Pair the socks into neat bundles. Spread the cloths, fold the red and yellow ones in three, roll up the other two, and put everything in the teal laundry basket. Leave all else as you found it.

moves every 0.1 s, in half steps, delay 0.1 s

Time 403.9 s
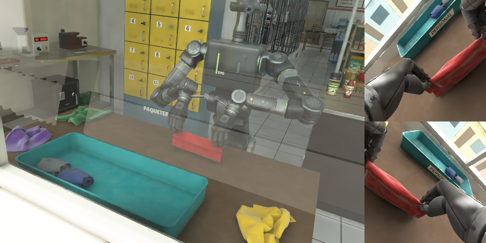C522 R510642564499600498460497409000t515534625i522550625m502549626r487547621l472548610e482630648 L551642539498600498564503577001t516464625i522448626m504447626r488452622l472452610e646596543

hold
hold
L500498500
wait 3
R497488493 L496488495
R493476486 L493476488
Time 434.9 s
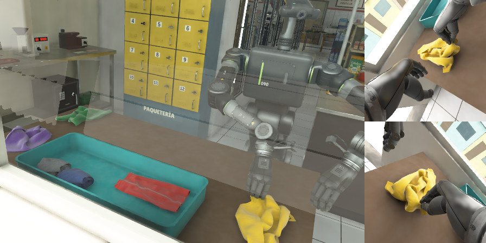C522 R583652465499600498475497403000t513540624i522547625m502547625r487547622l473549609e547591556 L627641445500600500589500546047t515484625i521423626m504422625r488421622l472420609e708587505

R471486550 L494502523
R471494550500498500500 L493502524500496500500
R473498547 L492502523500494500500
R473500547502496501500 L490500522500494500500
R473502544 L489500524500494500500
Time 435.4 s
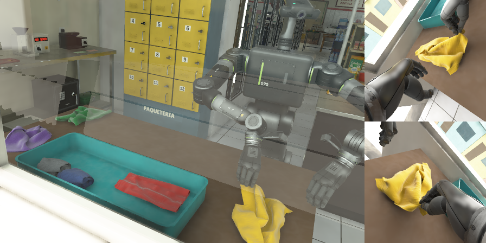C522 R576650477499600497476497403000t513540624i522547625m502547625r487547622l473549609e532590563 L626642451500600500588500548047t515484625i521423626m504422625r488421622l472420609e710587506

R474504543 L490500522500492500500
R477502538501498498500 L491500520500494500500
R480502530 L493500517500496500500
R485502522500498500500e481492514 L495500514
Re492494504 L497500508500498500500
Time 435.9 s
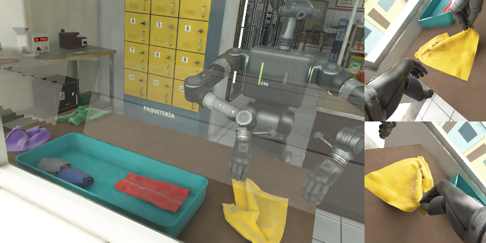C522 R569651487499600498479498402000t513540624i522547625m502547625r487547622l473549609e523591571 L623642455500600500585500553047t515484625i521423626m504422625r488421622l472420609e711587507

hold
hold
hold
L498496503
hold
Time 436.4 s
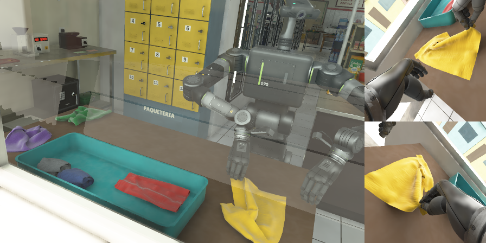C522 R569651488499600498479498402000t513540624i522547625m502547625r487547622l473549609e522590572 L623643456500600500585500553047t515484625i521423626m504422625r488421622l472420609e711588507

L492498512499496502500t500498500i500502500r500504500l500503500
R498498503498498499500 L479502524497490501500t501491499i500505499m501502500
R497498505498496499500 L465510541497482501500t500497500i500503500r500502500l500501500
R494500508498494499500 L452520557499474502500t500494499i500504499r500501500l500501500
R493500510500492500500 L447534563499468502500t500502500i501500500m500502500
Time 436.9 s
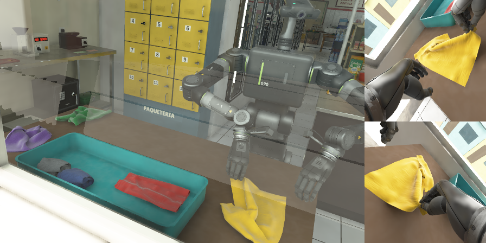C522 R569651488499600497481497402000t513540624i522547625m502547625r487547622l473549609e521591572 L618644462499600499579501561039t515479624i521426625m504424625r488425622l472422609e710589507

R492502512500492500500 L451542561499466502500t500502500i500499500
R493500510498492499500 L460544552499468502500
R492502512499492497500 L468546541497472501500i500499500
R492502512501494498500 L477544530497480501500e469534506
R495502511500496500500 L485538522500486500500
